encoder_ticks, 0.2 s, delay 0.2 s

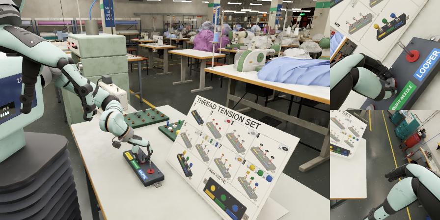R joints 105 95 -65 111 -117 98 -166, 467 -310 1225, 0 0 -100, 100 0 0, 81, tips 13 -10 103, 18 89 104, 3 90 105. L joints 43 36 -54 114 59 -130 138, 460 141 836, 2 1 -100, -89 -46 -2, 20, tips 13 -23 105, 20 -55 105, 6 -57 105. Torso joints 253. Base. Camera 664 -575 1336, -14 92 -37, 99 15 -1
3245,3124,1307,3314,720,3164,158,81,13,-10,103,18,89,104,3,90,105,2540,2455,1435,3345,2722,566,3617,20,13,-23,105,20,-55,105,6,-57,105,253,0,0,2048

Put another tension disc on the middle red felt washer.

3245,3124,1307,3314,720,3164,158,81,13,-10,103,18,89,104,3,90,105,2542,2461,1440,3356,2730,563,3609,27,13,-19,105,20,-58,105,6,-60,105,253,0,0,2048
